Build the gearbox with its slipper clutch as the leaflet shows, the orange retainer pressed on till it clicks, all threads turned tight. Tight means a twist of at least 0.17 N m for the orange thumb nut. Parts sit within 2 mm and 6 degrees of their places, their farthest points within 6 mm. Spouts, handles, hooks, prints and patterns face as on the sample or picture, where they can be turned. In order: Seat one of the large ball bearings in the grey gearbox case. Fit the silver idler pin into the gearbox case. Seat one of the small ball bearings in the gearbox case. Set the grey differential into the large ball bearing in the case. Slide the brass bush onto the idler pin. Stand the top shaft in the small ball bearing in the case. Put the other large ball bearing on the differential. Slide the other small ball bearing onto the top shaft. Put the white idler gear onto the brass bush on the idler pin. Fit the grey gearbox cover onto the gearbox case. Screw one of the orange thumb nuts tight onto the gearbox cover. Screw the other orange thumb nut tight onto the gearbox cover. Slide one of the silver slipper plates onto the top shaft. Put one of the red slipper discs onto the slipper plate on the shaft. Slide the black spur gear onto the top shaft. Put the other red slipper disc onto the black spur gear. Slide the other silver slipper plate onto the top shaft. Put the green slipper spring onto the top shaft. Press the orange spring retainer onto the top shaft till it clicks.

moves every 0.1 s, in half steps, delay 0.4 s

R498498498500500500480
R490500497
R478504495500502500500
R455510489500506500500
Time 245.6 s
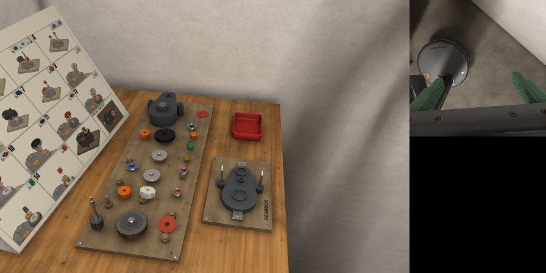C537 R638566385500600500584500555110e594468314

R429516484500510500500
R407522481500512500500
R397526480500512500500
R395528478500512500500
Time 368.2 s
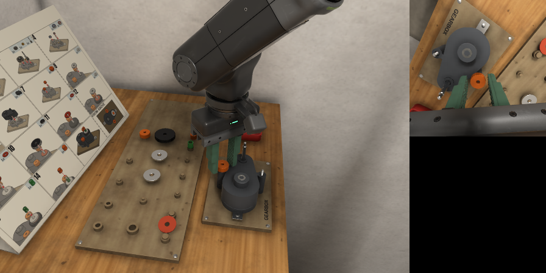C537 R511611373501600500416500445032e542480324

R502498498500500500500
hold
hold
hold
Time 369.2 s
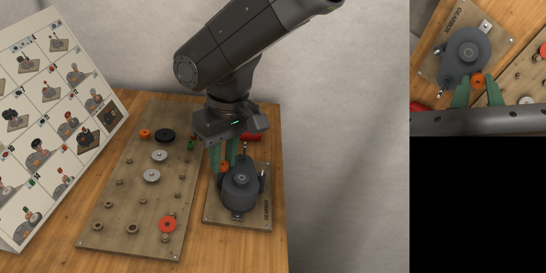C537 R511611373500600500416500445024e542480324

R502498500500606500500
R502498500500608500500
R502498500500608500500
R502498500500608500500
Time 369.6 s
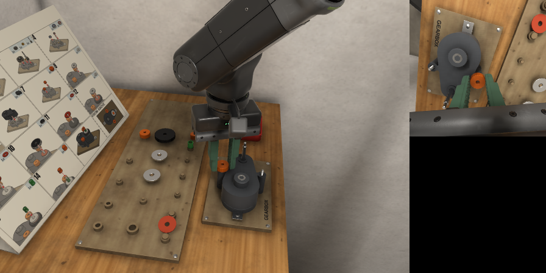C537 R511611373500600500401500489024e542480324

R502498500500608500500
R502498500500608500500
R502498500500608500500
R502498498500608500500
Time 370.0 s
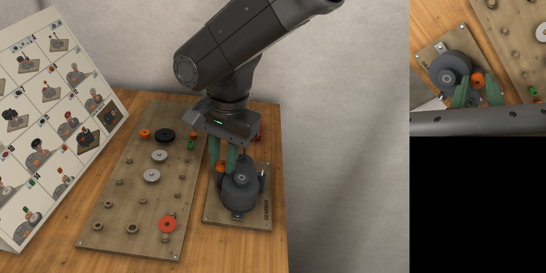C537 R511611373500600500423500564024e542480324

R502498498500608500500
R502498500500608500500
R502498500500608500500
R502498500500608500500
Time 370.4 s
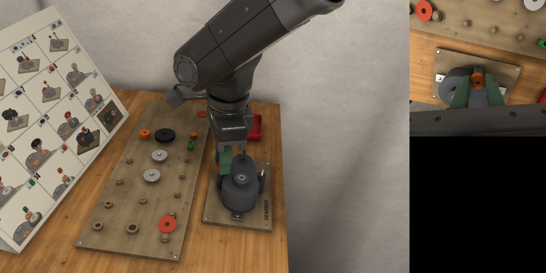C537 R511611373500600500494500600024e542480324

R502498500500608500500
R502498498500608500500
R502498498500608500500
R502498498500608500500
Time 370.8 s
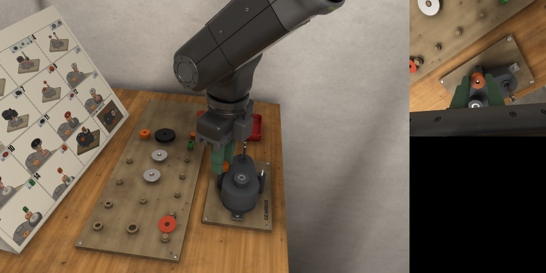C537 R511611373500600500568500573024e542480324

R502498500500608500500
R502498500500608500500
R502498500500608500500
R502498500500608500500
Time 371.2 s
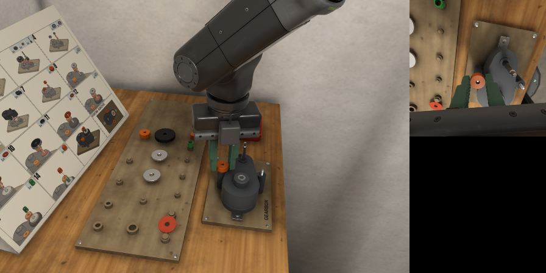C537 R511611373500600500600500501024e542480324

R502498500500608500500
R502498498500608500500
R502498498500608500500
R502498500500606500500
